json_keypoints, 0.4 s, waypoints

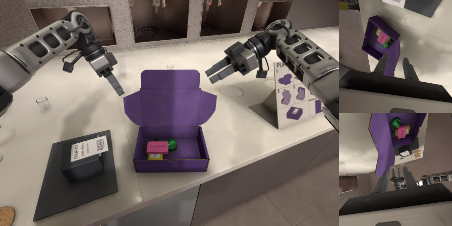R 595 -145 291, -5 82 -56, -100 -7 0, 40. L 602 165 239, -4 -40 -92, 91 37 -20, 41. Base. Head -1 38. Camera 126 -1 508, 79 -1 -62, -2 -100 0
{"right": {"points": [601.5, -244.0, 358.3, 624.9, -143.1, 290.7, 565.0, -147.2, 290.5]}, "left": {"points": [607.2, 212.1, 349.4, 629.6, 176.0, 233.0, 573.9, 153.2, 245.6]}, "base": [0.0, 0.0, 0.000], "head": [-0.016, 0.667]}

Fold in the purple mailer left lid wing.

{"right": {"points": [617.7, -246.2, 331.0, 664.5, -144.9, 277.6, 606.6, -131.6, 285.8]}, "left": {"points": [607.2, 212.0, 349.4, 629.6, 175.9, 233.0, 573.9, 153.1, 245.6]}}
